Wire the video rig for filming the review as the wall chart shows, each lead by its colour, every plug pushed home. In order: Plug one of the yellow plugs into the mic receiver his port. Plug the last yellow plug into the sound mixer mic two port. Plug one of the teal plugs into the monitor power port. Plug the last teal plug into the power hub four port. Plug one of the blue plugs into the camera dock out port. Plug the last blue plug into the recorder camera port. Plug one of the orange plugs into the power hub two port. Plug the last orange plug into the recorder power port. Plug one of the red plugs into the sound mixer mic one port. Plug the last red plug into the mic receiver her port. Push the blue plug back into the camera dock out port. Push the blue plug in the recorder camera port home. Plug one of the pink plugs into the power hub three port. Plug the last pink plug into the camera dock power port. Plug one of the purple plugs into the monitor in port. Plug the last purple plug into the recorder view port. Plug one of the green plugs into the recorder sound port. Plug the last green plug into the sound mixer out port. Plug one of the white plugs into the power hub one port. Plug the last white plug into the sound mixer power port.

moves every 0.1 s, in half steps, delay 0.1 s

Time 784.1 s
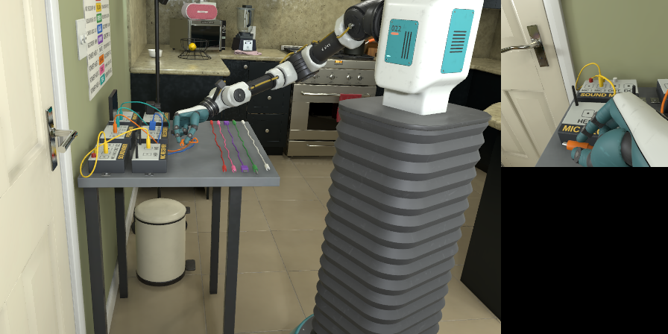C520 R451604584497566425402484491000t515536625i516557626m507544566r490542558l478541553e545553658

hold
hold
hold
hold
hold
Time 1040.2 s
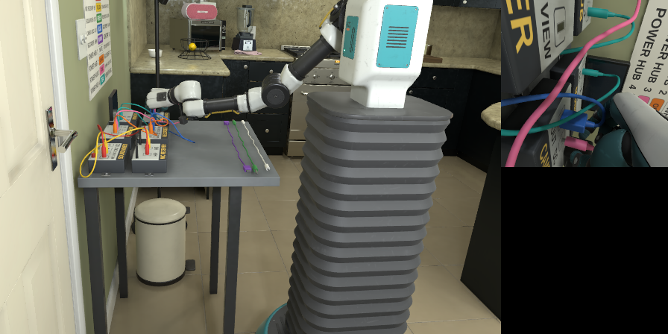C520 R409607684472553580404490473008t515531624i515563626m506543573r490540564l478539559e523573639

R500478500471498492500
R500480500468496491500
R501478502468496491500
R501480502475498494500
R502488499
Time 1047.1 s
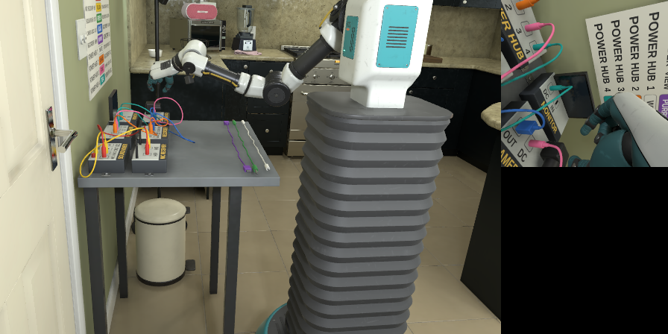C520 R417583675477576561404491474017t515524624i515570625m507543574r490541566l479539560e525572644

R574492505504510499500
R560498503503508498500
R540498500503506498500
R518498501
hold
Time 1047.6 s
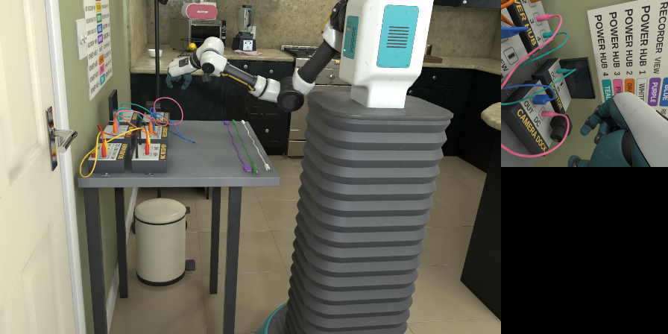C520 R433581677482574565402493480017t515524624i515570625m507543574r490541566l479539560e537577651

hold
hold
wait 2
R502498496
hold
hold
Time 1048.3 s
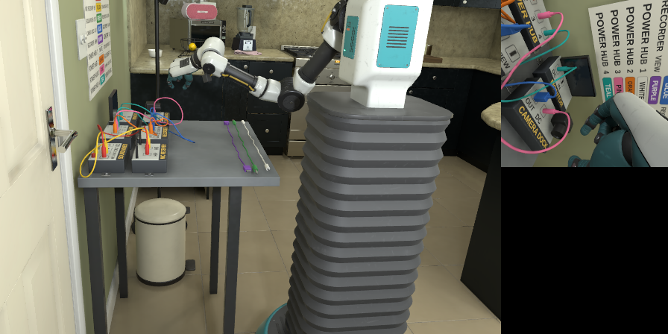C520 R434581677482574565402493481017t515524624i515570625m507543574r490541566l479539560e537578651

hold
B500498501
B499493506
B498485512
B496477519
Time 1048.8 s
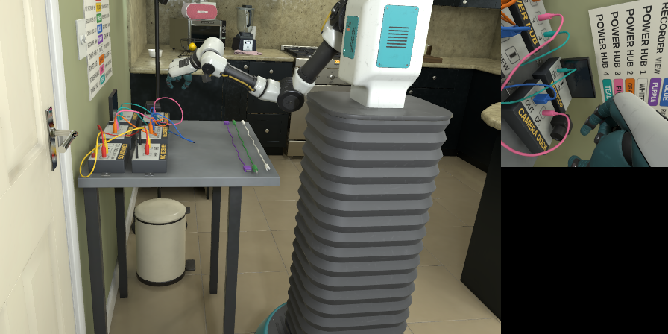C520 R432581676481574565402493479017t515524624i515570625m507543574r490541566l479539560e536578653

B495470524
B495464529
B494459533
B494456536
B494454537
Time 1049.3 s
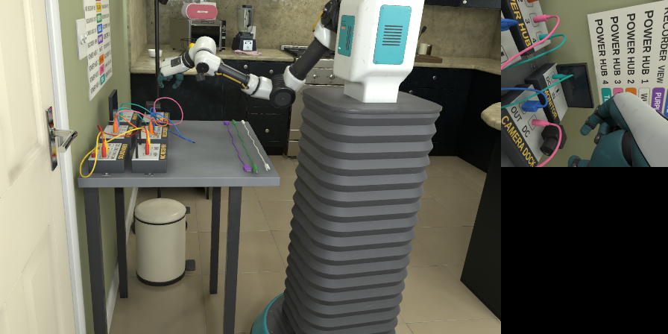C520 R422581679476574563405493471017t515524624i515570625m507543574r490541566l479539560e530578664

B494453537
B494455536
B494457534
B494462531
B495467527
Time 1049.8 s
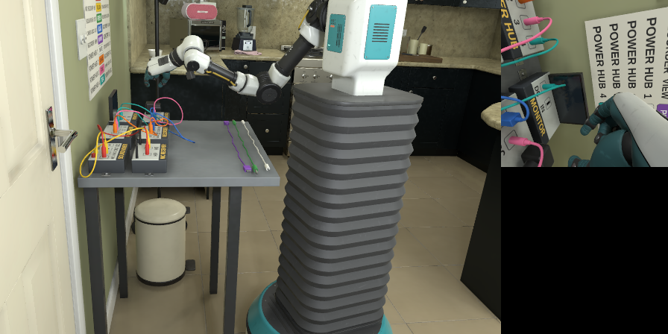C520 R409581681468574559409493459017t515524624i515570625m507543574r490541566l479539560e517578678

B496474521
B497482514
B499490509
hold
hold
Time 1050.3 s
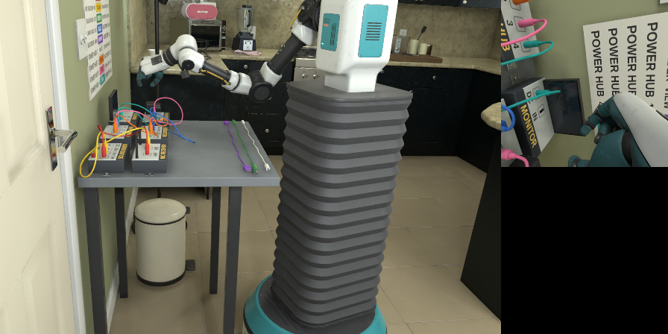C520 R403581681464574557412493453017t515524624i515570625m507543574r490541566l479539560e510578685

hold
hold
hold
hold
hold
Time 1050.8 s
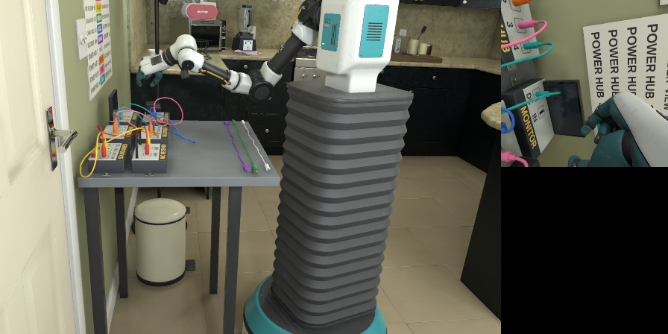C520 R403581680464574557412493453017t515524624i515570625m507543574r490541566l479539560e510578686

hold
hold
R522500506503502500500
R545506516503506500500
R569514525504508499500
